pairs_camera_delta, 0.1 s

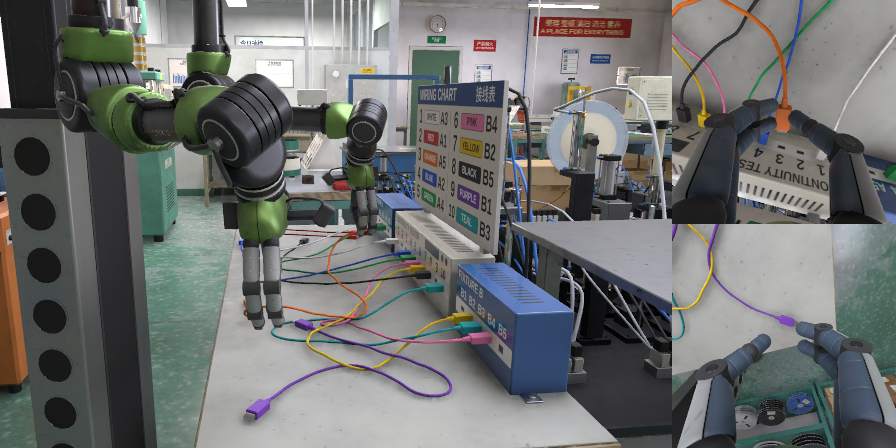R -79 103 690, 5 99 16, -2 16 -99, 28, tips 0 -23 145, 12 21 146, -12 22 147. L 59 9 1246, 7 99 11, -28 -9 96, 10, tips 0 13 143, 12 -14 146, -12 -14 146. Base. Camera 383, 0 -98 -22

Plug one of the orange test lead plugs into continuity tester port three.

R: position x=+0 y=+0 z=+0 grip=+1 index index_x=+0 index_y=+0 index_z=+0 middle middle_x=+0 middle_y=+0 middle_z=+1 | L: position x=+35 y=+23 z=+23 rotation rx=+2.3 ry=+9.7 rz=+5.0 grip=-10 thumb thumb_x=+0 thumb_y=-24 thumb_z=-13 index index_x=+0 index_y=+23 index_z=-11 middle middle_x=+0 middle_y=+22 middle_z=-10 | base forward=+0 left=+0 turn_left=+0.0
